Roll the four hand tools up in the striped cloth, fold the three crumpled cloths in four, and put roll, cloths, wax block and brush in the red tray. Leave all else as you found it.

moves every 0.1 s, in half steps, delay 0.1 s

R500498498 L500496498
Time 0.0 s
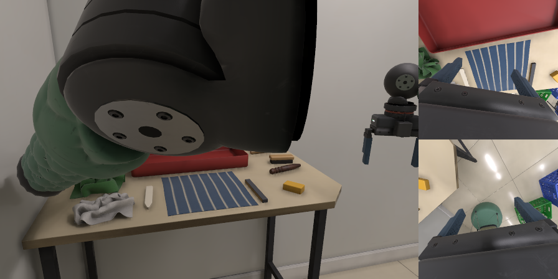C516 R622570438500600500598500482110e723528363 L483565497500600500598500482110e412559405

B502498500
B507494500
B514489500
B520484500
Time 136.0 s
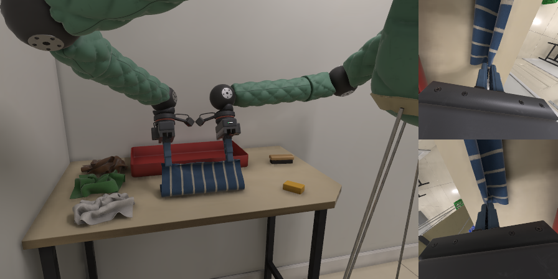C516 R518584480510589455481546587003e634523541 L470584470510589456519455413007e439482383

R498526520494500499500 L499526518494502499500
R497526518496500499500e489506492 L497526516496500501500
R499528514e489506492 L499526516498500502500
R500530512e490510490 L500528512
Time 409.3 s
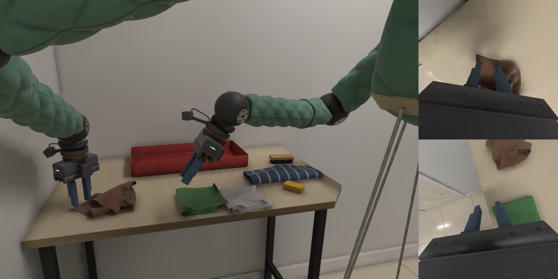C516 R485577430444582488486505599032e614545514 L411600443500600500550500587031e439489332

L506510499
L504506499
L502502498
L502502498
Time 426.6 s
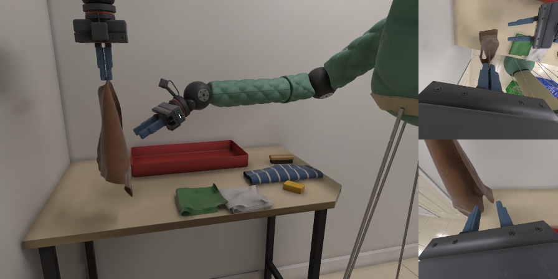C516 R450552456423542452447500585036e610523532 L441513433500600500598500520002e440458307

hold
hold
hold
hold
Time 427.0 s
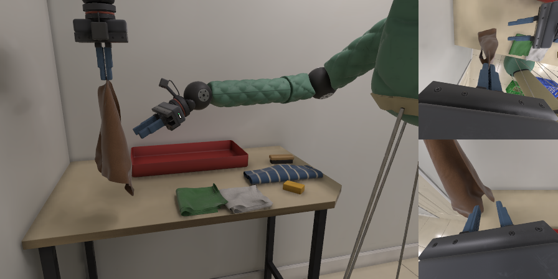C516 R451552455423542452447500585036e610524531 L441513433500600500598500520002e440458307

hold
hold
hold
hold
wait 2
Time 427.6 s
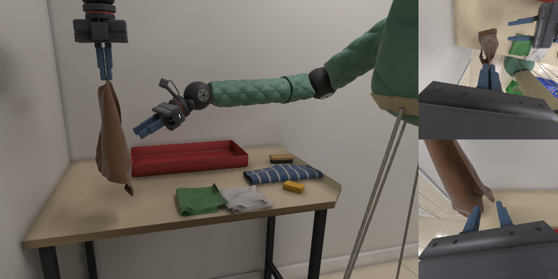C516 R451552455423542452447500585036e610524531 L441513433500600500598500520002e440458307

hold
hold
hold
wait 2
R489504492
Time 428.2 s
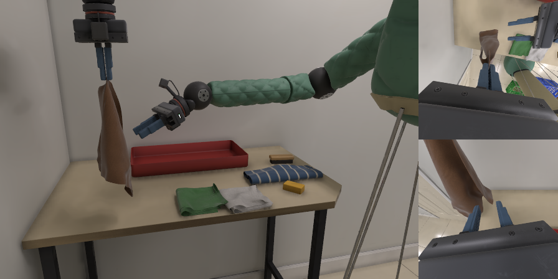C516 R451552455423542452447500585036e610524531 L441513433500600500598500520002e440458307

R476512486500500500497
R473514483
R473514483
R473514483
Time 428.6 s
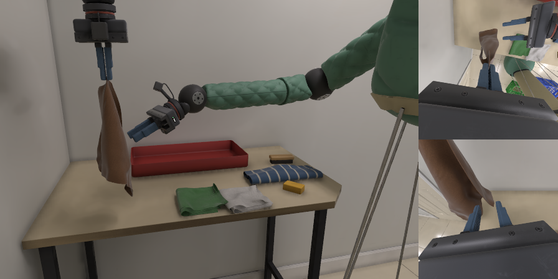C516 R445555453423542452447500585033e603525527 L440513433500600500598499520002e440458307

R475514483
R482510487
R490504490500500500496
R491502492
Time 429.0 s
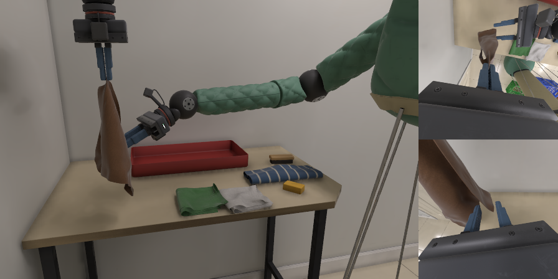C516 R439559450423542452447500585029e599525524 L441513433500600500598499520002e440458307

R491502492
R495500493
hold
R504496499
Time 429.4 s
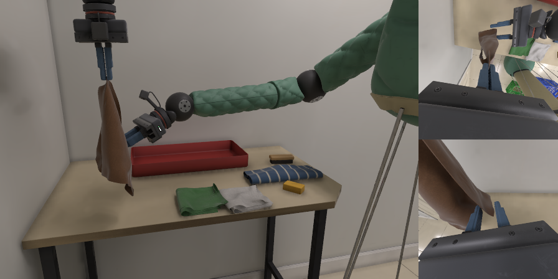C516 R437560448423542452447500585029e597526522 L441513433500600500598500520002e440458307

R506496499500500500486
R504496499
hold
hold
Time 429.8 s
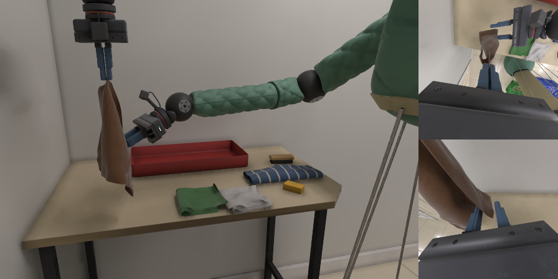C516 R437560448423543452447500585015e597526522 L441513433500600500598500520002e440458307

hold
hold
hold
hold
hold
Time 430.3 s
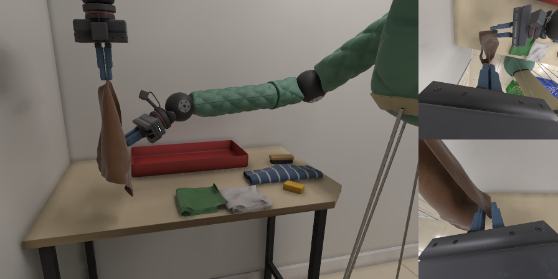C516 R437560448423543452447500585015e597526522 L441513433500600500598500520002e440458307

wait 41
R504496499500500502493
R502496498500500502493
R503496496500500500493
R505496497500500500494
hold
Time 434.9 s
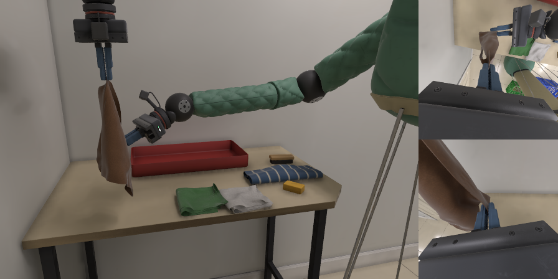C516 R437560448423542452447500585005e597526522 L441513433500600500598500520002e440458307

hold
hold
hold
hold
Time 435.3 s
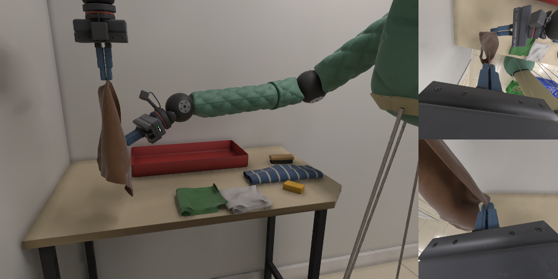C516 R437560448423542452447500585003e597526522 L441513433500600500598500520002e440458307

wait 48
R505496497
Re484488499
hold
hold
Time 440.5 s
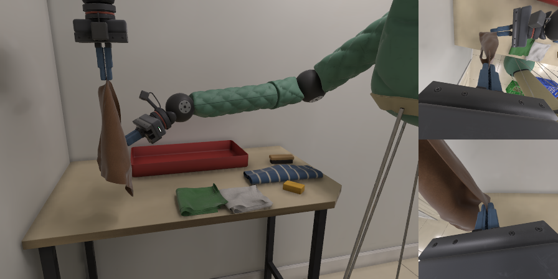C516 R437560448423542452447500585003e597525523 L441513433500600500598500520002e440458307

hold
hold
R511494496503500496500 L499496496
R518494493504502491500 L494496491
R524492488504504487500 L489496484
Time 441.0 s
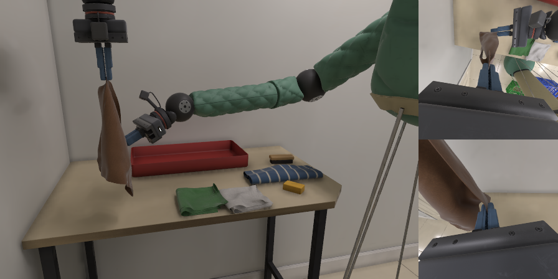C516 R438560448424544453447500585003e597525523 L440513433500600500598500520002e440458306

R529492485507506485500 L487496479
R531488485507506483500 L485498479
R531488485507506481500 L483500481
R529488487507506481500 L481502480
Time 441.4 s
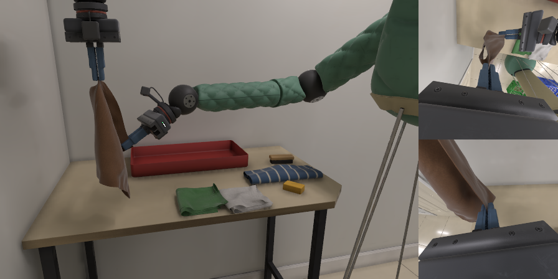C516 R444558445428555458451502587003e598525523 L436513429500600500598500520002e442457302

R529488485507506481500 L483502481
R529486485507506481500 L485504483
R529484483507506483500 L485504483
R529484483507504483500 L485504481
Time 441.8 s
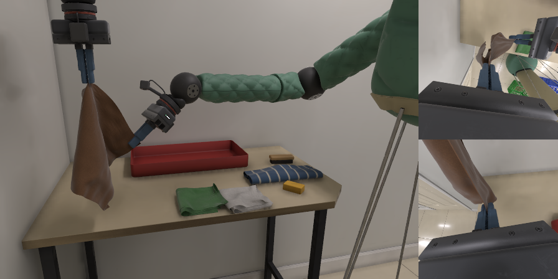C516 R450556442435567465456504590003e596522524 L432515425501600500598499520002e443457298

R529482483507504481500 L487506481
R528480483507506481500 L489508484
R526480482507506481500 L487508483
R526478482507506481500 L487510483
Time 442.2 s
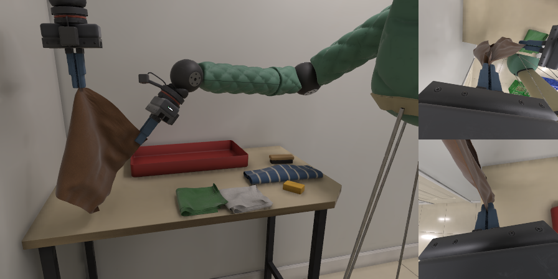C516 R455553438444578472461505592003e591517524 L428517421501600500598499520002e445457295

R526478480507506481500 L488510486
R524478482507506483500 L490512486
R522476482507506483500 L492512486
R522476480507506481500e457466488 L492512486
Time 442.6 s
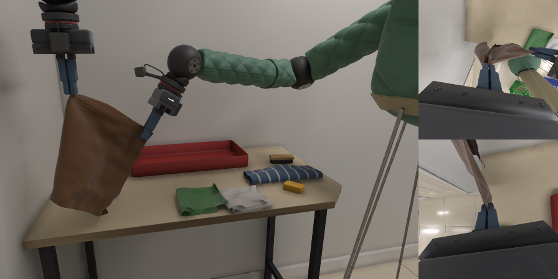C516 R460549435453586479466504594003e584512523 L425521417501600500598499520002e446457292

R522474480507506481500 L492512486
R520474479507504481500 L494514487
R520472477507504481500 L496514487
R518474479507506481500 L496514489
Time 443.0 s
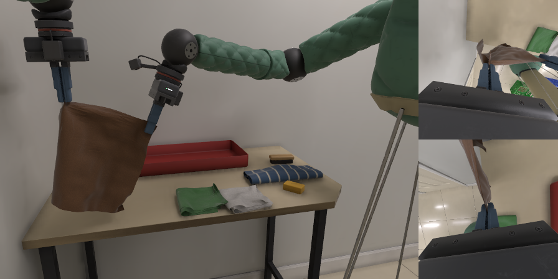C516 R464544430466593486470504595003e576504521 L423524415501600500598499520002e447457290

R516472477507506481500 L498516489
R516472479507506483500 L498516489
R516472479507506483500 L500516490
R514472478507506481500 L502516490
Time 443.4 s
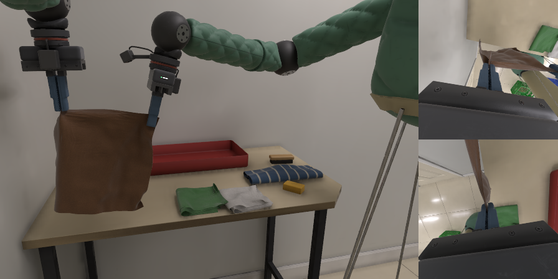C516 R467538425478597492475502597003e568499516 L421529412501600500598499520002e448457289

R510472477507506483500 L502516490
R510476479507504485500 L502514490
R508482487504504489500 L503508494
R505488493 L505502497
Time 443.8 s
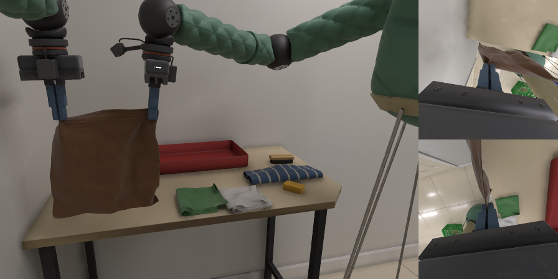C516 R469533421490600498479500598003e562495511 L421533410501600500598499520002e448458288

hold
hold
L502496500
hold
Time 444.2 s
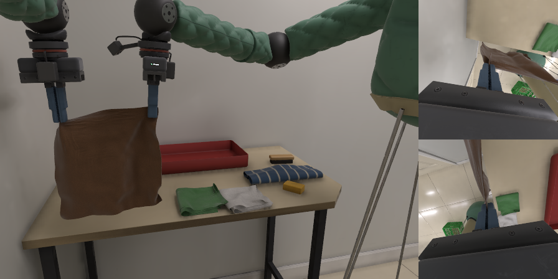C516 R469533420491600498479500598003e561494511 L422533410501600500598499520002e448458288

hold
hold
hold
hold
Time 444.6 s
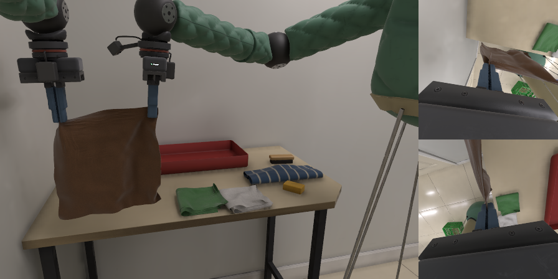C516 R469533420491600498479500598003e561494511 L421533410501600500598499520002e448458288

hold
hold
hold
hold
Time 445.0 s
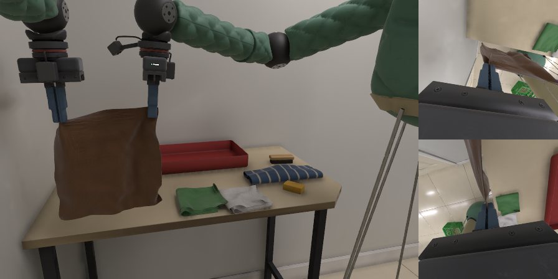C516 R469533420491600498479500598003e561494511 L421533410501600500598499520002e448458288

hold
hold
hold
hold
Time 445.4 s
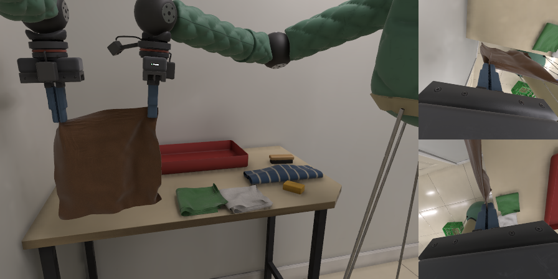C516 R469533420491600498479500598003e561494511 L421533410501600500598499520002e448458288

hold
R509502496501500494500 L505500495
R512506490502500486500 L510506490
R517512483506500479500 L513512482
R520518479507500475500e465476467 L514518478
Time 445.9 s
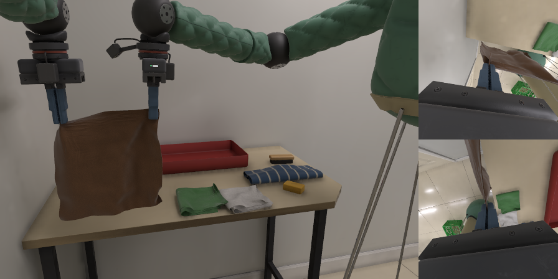C516 R470534419499600499480500598003e559494507 L422535409501600500598499520002e449457286

R518526481504500478500e466462476 L513524482
R514530488503500484500e478482478 L510530490
R509540496e490514478 L507540495
R506546501500500498500e497524483 L504546499
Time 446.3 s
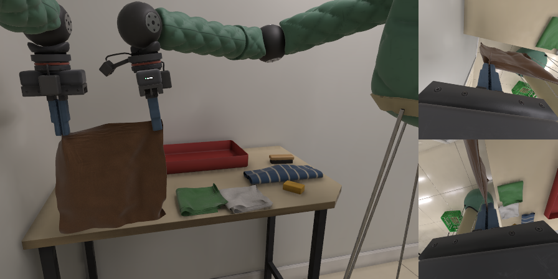C516 R473541415513599503479500598003e555491504 L424541405501600500598499520002e450458285

R504550501 L504550501
R504550501 L504548501
R504550499 L502548500
R504550501 L502548500e487512526
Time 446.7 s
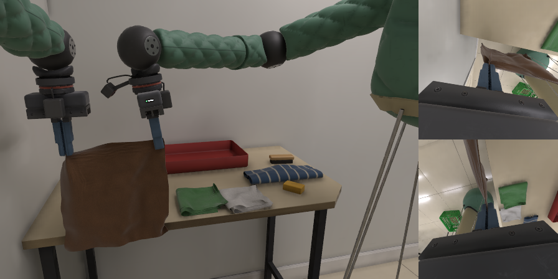C516 R473553416514599503479500598003e556496503 L425553405501600500598499520002e449461287

R502548502 L502548500e487512528
R504548503 L501546504e489522526
R504548503 L504550503
R503548505 L502548502
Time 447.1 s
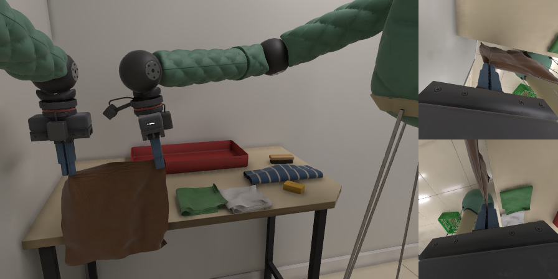C516 R473565416514599503479500598003e558501501 L424565406501600500598499520002e447464291

R503542509 L501540508
R499536516 L499534516
R498526524 L498526524
R497520528e507518495 L497520528
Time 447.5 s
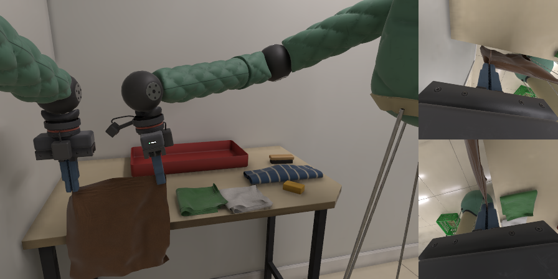C516 R472573418514599503479500598003e559505501 L424573408501600500598499520002e446467294

R496516532e507520495 L496516532
R496516532 L495514530
R496512532 L496510532
R498506532 L496506534
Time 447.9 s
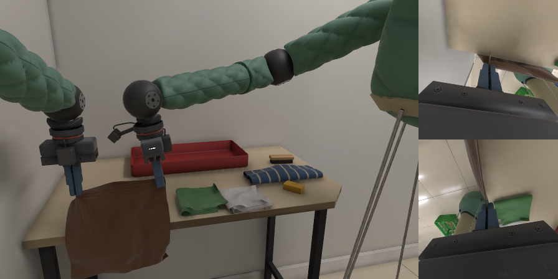C516 R470579426513599503479500598003e562508503 L422579415501600500598499520002e443472302

R498502536 L495502538
R495498540 L493496537
R495496540 L493496539e488516547
R495496538 L493496539e487514548
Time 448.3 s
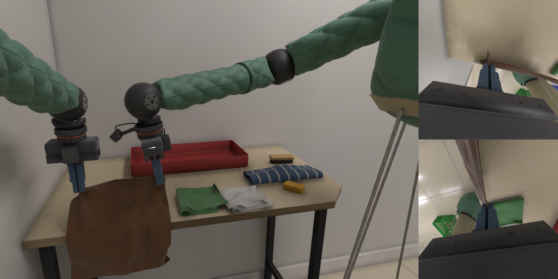C516 R469580434513599503479500598003e564507506 L421580423501600500598499520002e441475310

R495496540 L495496540e490518547
R495496540 L495496538e489516549
R495496540 L495496540500500502500e491518547
R495496538 L493494539e491518547
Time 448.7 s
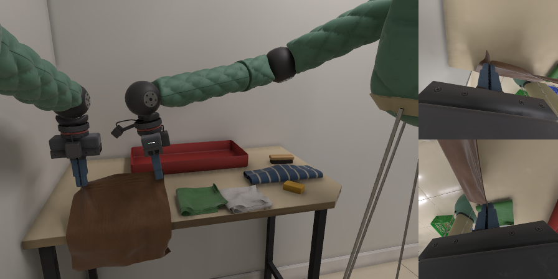C516 R467580443514599503479500598003e566505509 L419580433501600500598499520002e439477318

R495494538 L495494538
R495492538 L493490537
R495486538 L495488538
R495484538 L496484536
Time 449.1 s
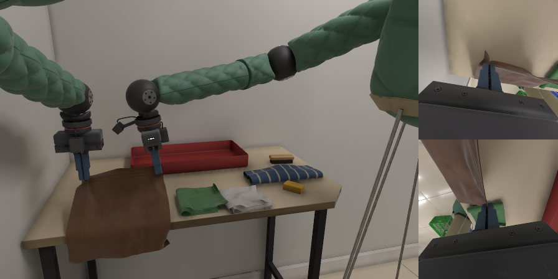C516 R465579451513599503479500598003e567504512 L417579441500600500598500520002e438479325

R496484536 L494482535
R496484534e494486501 L496482536
R499488526 L497486528
R500490520 L499490518
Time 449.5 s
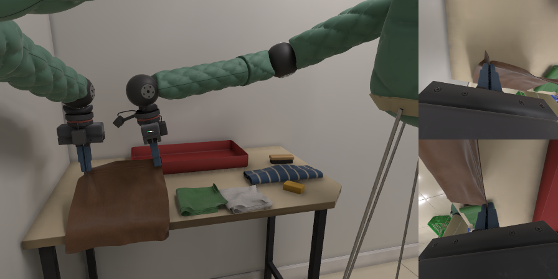C516 R463576459513599503479500598003e568501515 L415576449500600500598500520002e437480331

R500492510 L501494508
R502494502
hold
hold
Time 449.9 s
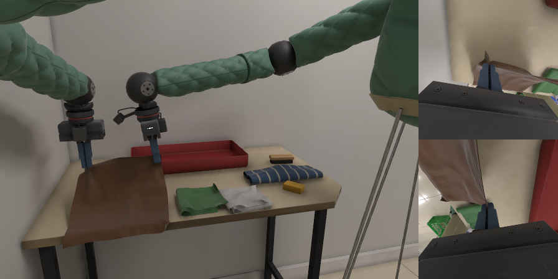C516 R463575461513599503479500598003e568501516 L415575451500600500598500520002e437480332

hold
hold
hold
hold
hold
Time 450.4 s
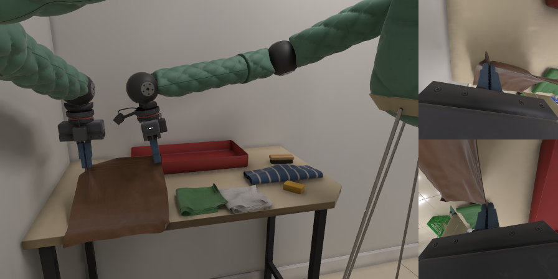C516 R463575461513599503479500598003e568501516 L415575451500600500598500520002e437480332

hold
hold
hold
hold
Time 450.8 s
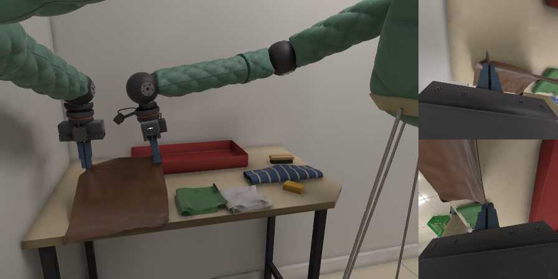C516 R463575461513599503479500598003e568501516 L415575451500600500598500520002e437480332

hold
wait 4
R503496505 L501496504
R503496509 L501494508
R501494514 L499494514
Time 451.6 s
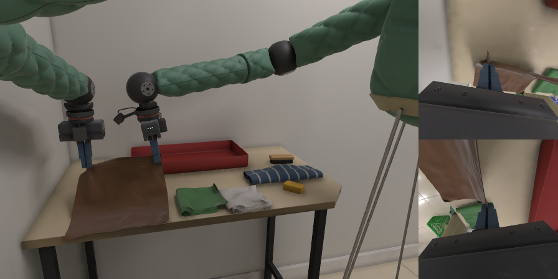C516 R463575462513599503479500598003e569500516 L415575452500600500598500520002e437480333

R499494518 L499494518
R498494520 L498494520
R500494520 L498494520
R501494518 L498494520
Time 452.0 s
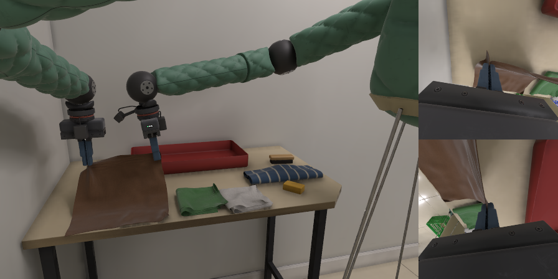C516 R462575467513599503479500598003e569500517 L414575456500600500598500520002e436481337

R499494518 L498492520
R499494518 L498492520
R501496518 L499494518
R501496514 L499494516
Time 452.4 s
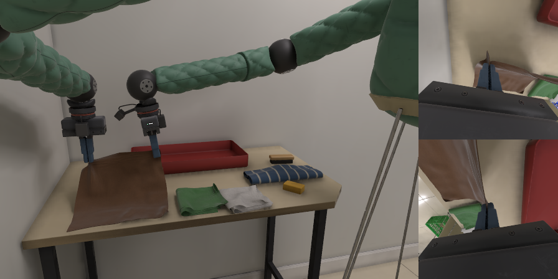C516 R461574471513599503479500598003e570499518 L413574460500600500598500520002e436482341

R500496510 L500494510
Le500504524
R504496501 L502496500
hold
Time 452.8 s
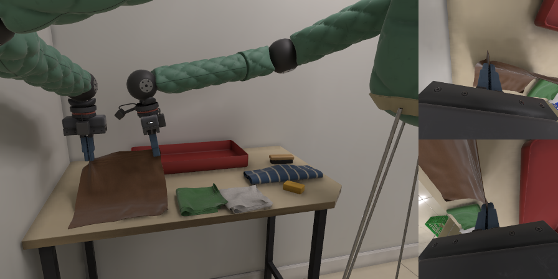C516 R461574472513599503479500598003e570499518 L412574462500600500598500520002e436481342

hold
hold
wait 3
R505496493502500500500 L503496492504500501500
R506496487506500499500 L507496485508500501500
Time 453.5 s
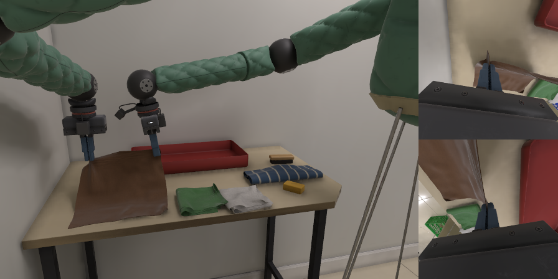C516 R461574472513599503479500598003e570499518 L413574462500600500598500520002e436481341

R508496479510500500500 L506496477511500504500
R509496473512498502500 L507494473513500504500
R509496471512498502500 L510496469514498502500
R511498474512500500500e476494477 L512498470514500502500
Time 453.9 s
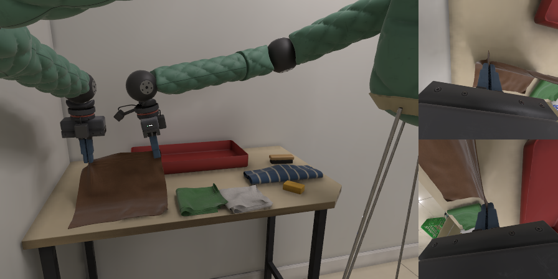C516 R462574467513599511479492597003e568498516 L414574457498600509598500520002e437480331

R511502474512500500500 L509502471515500505500
R509504473514498501500 L509506471518500503500
R510510467514498501500 L510512467518500503500
R510514467516500501500 L510512467519500506500
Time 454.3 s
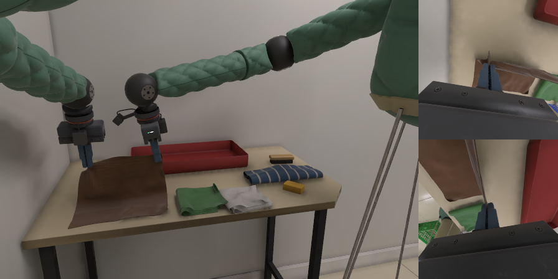C516 R463575461512597521478482596003e564497513 L415576450496598521598500521002e439479319

R512516468516500501500 L510516465519500506500
R510516465516498501500 L510516467520500504500
R512518468516498501500 L512516468520500504500
R512516468516500501500 L510516467520500504500
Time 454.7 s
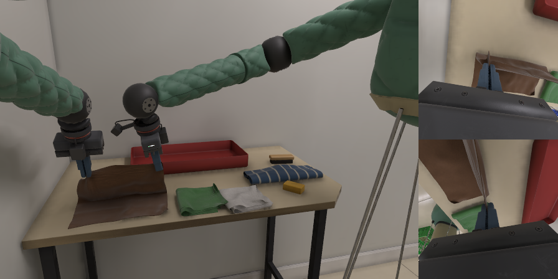C516 R465580453511594533477471593003e559498506 L417580443492593536598500521002e443478307

R512518470514500502500 L512518470520500504500
R509518471514498502500e473506459 L509520471517500505500
R511522472514498501500e473506457 L509522471517500505500
R511524472514498501500 L509522471518500503500
